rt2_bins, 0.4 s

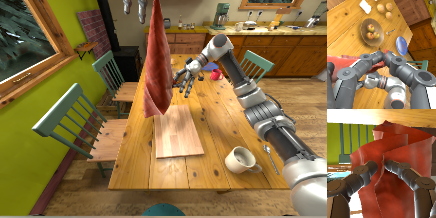R 633 -60 1001, -19 74 -64, -97 -25 1, 9, tips 0 -15 145, 23 101 130, 0 12 147, -23 101 130. L 577 30 1335, 85 0 -53, 41 -64 65, 0, tips 0 10 145, 23 -87 141, 0 -4 148, -23 -77 145. Base. Head 0 45. Camera 131 0 1314, 71 0 -71, 0 -100 0

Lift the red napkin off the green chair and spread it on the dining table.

0 128 128 128 128 128 128 255 128 132 128 128 128 128 128 123 128 128 128 128 128 128 128 128 128 128 255 128 128 128 128 128 128 128 128 128 128 128 128 128 128 128 128 128
